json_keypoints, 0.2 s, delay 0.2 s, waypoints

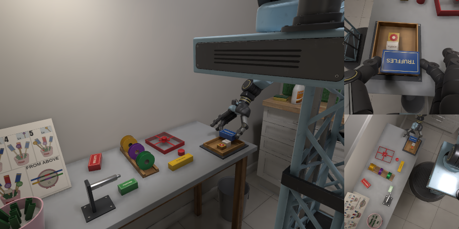R 424 -275 65, 2 66 -75, 100 -4 -1, 83, tips 0 -57 176, 30 98 176, 0 50 178, -30 99 175. Camera -184 576 546, 75 -57 -34, -62 -78 -5
{"arm": {"points": [421.3, -353.7, 155.1, 372.4, -272.9, 64.9, 475.2, -277.1, 64.1], "thumb": [0.0, -56.6, 176.2], "index": [30.3, 97.9, 175.6], "middle": [0.0, 49.6, 178.0], "ring": [-30.3, 98.9, 175.1]}}

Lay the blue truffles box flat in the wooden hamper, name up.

{"arm": {"points": [420.7, -352.5, 143.9, 379.8, -271.4, 54.0, 467.7, -275.3, 53.5], "thumb": [0.0, -47.7, 176.1], "middle": [0.0, 37.8, 176.9], "ring": [-30.3, 98.8, 175.2]}}
